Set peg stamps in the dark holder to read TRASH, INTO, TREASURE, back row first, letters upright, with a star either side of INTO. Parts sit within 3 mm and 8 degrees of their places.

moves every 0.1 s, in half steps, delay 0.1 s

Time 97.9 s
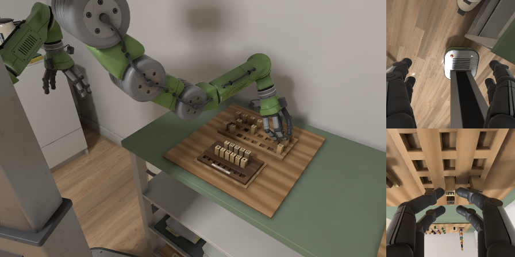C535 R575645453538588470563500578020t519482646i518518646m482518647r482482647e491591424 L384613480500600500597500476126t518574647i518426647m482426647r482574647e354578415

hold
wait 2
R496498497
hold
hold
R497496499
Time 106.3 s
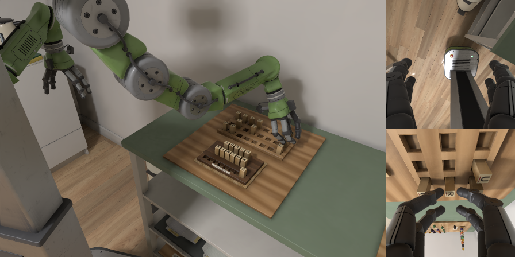C535 R581645448538587469563500577021t519482646i518518646m482518647r482482647e494590423 L384613480500600500597500476126t518574647i518426647m482426647r482574647e354578415

hold
R498498496t500502500i500498500m500496499r500504499
R497498495t500504500i500496500m500494499r500506499
Rt500504500i500496500
Rt500504500i500496500m500495500r500505500
Rt500504500i500495500m500496500r500504500
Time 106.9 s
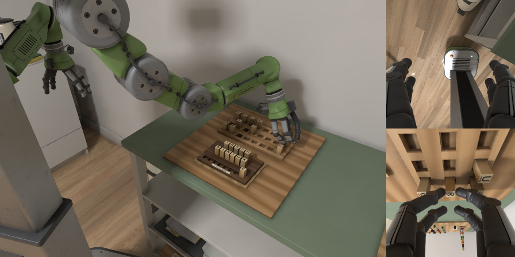C535 R581645447538587469563500577015t519485646i518516646m482513646r482487646e494590422 L384613480500600500597500476126t518574647i518426647m482426647r482574647e354578415

R497500499t500499500i500501500m500496500r500504500
Ri500501500m500496500r500505500
Rm500496500r500505500
Rm500496500r500505500
Rt500503499i500495499m500498499r500503499
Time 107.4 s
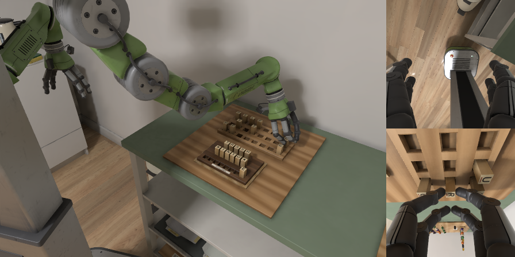C535 R581646447538587469563500577016t519484647i518516647m482508646r482493647e494590422 L384613480500600500597500476126t518574647i518426647m482426647r482574647e354578415

Rt500507498i500490496m500493496r500507496
Rt500502500i500498500m500497500r500503500
Rt500502499i500496498m500495498r500505498
R497494499t500505498i500492497m500491497r500509496
R497484499m500491496
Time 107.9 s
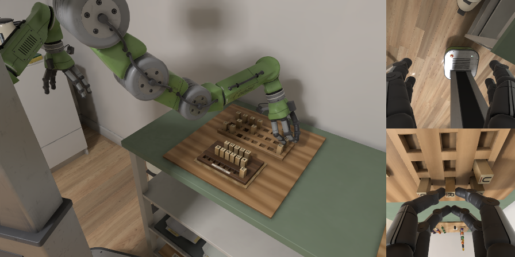C535 R581646447538587469563500577013t519485647i518514647m482507647r482494647e494590422 L384613480500600500597500476126t518574647i518426647m482426647r482574647e354578415

R497470499t500506498i500492497m500491496r500509496
R497450499r500509496
R496434497
R481440489
R462458480
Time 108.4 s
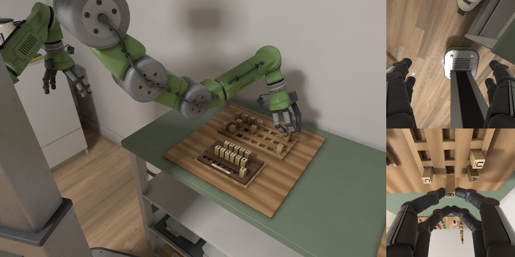C535 R581635447538587470563499578012t519486646i518514646m482506646r482495646e494589422 L384613480500600500597500476126t518574647i518426647m482426647r482574647e354578415

R438480467
R423488459
R413496453
R413498448
R414502446
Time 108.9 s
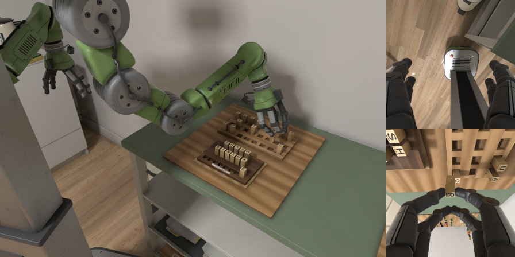C535 R564631438538587470563499578012t519486646i518514646m482506646r482495646e482597415 L384613480500600500597500476126t518574647i518426647m482426647r482574647e354578415

R417502446
R418502444
R422500439
R425500436
R429502434
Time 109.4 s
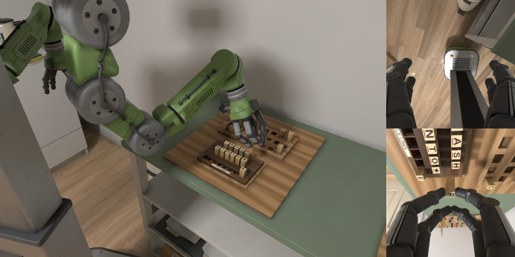C535 R544631424538587470563499578012t519486646i518514646m482506646r482495646e464603402 L384613480500600500597500476126t518574647i518426647m482426647r482574647e354578415

R442508443
R459516455
R479530475
R495540489
R503540496
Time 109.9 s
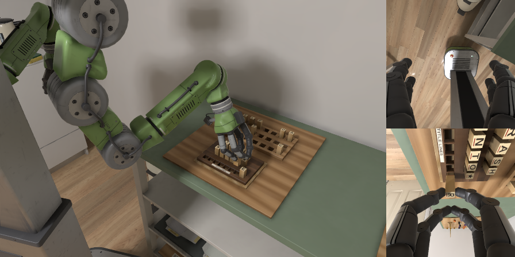C535 R533636413538587469563500577012t519486646i518514646m482506646r482495646e450606391 L383613480500600500597500476126t518574647i518426647m482426647r482574647e354578415

R503532496
R501516497
hold
R497500499
R497500499
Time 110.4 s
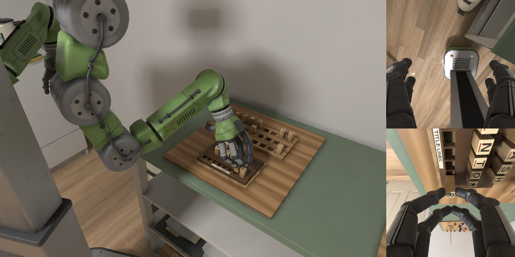C535 R534640413538587469563500577012t519486646i518514646m482506646r482495646e449606391 L384613480500600500597500476126t518574647i518426647m482426647r482574647e354578415

hold
R500504500
R498510501
R497514499
R499514498
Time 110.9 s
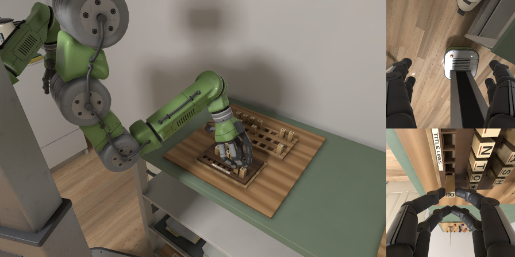C535 R534642413538587469563500577012t519486646i518514646m482506646r482495646e449607391 L384613480500600500597500476126t518574647i518426647m482426647r482574647e354578415

R499518498505500497500
R499518498508498494500
R498512496506500495500
R499502498503500496500
hold
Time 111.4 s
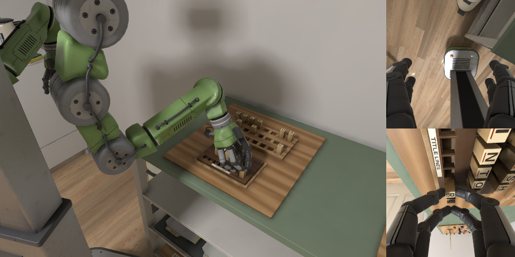C535 R534646413540587473563495577012t519486646i518514646m482506646r482495646e446607389 L383613480500600500597500476126t518574647i518426647m482426647r482574647e354578415

hold
hold
hold
R500500500
R500502500
